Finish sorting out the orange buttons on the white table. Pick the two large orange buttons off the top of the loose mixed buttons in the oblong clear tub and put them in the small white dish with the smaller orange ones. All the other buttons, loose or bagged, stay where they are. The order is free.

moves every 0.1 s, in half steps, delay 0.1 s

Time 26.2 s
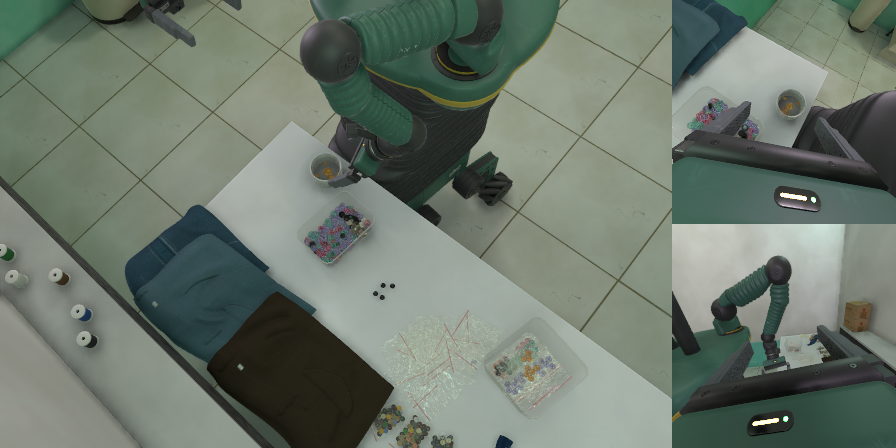C567 R427709439577507436437489423110e425650509 L478803415446581524540500592110e485676393

hold
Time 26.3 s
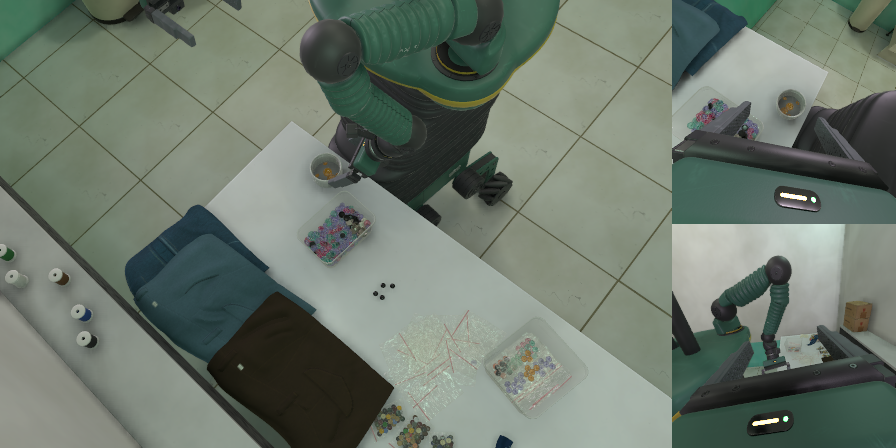C567 R427709439577507436437489423110e425650509 L478803415446581524540500592110e484676393

done
